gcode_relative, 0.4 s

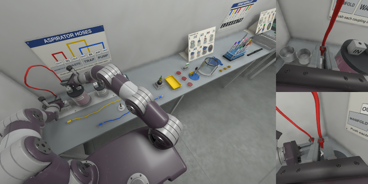R 646 212 303, 47 82 -31, 87 -50 -1, 15. L 635 317 194, 92 0 -39, 0 -100 -1, 15. Base. Camera 8 -31 865, 50 -26 -83, -45 -89 0

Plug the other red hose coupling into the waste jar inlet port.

T1 G91 G1 X15.1 Y-2.3 Z-13.1 A-0.8 B0.0 C0.1 S0.0
T2 G91 G1 X13.0 Y8.9 Z-31.0 A0.0 B0.0 C0.0 S0.0
